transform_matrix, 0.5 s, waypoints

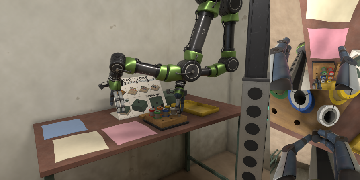R 287 97 83, 0 0 -100, 14 -99 0, 14, tips 0 -16 144, 12 16 146, -12 16 146. L 467 492 193, 0 0 -100, 85 -53 0, 126, tips 0 75 145, 12 -74 147, -12 -74 147. Base. Camera -179 1237 474, 56 -80 -20, -82 -57 -4
right matrix: 0.990 0.142 0.004 0.287 0.142 -0.990 -0.001 0.097 0.003 0.002 -1.000 0.083; gripper: 0.014; thumb: 0.000 -0.016 0.144; index: 0.012 0.016 0.146; middle: -0.012 0.016 0.146
left matrix: 0.528 0.849 -0.002 0.467 0.849 -0.528 0.002 0.492 0.001 -0.003 -1.000 0.193; gripper: 0.126; thumb: 0.000 0.075 0.145; index: 0.012 -0.074 0.147; middle: -0.012 -0.074 0.147
base: 0.000 0.000 0.000

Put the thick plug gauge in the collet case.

right matrix: 0.990 0.142 0.004 0.287 0.142 -0.990 -0.001 0.097 0.004 0.001 -1.000 0.071; gripper: 0.000; thumb: 0.000 -0.006 0.140; index: 0.012 0.007 0.143; middle: -0.012 0.008 0.143
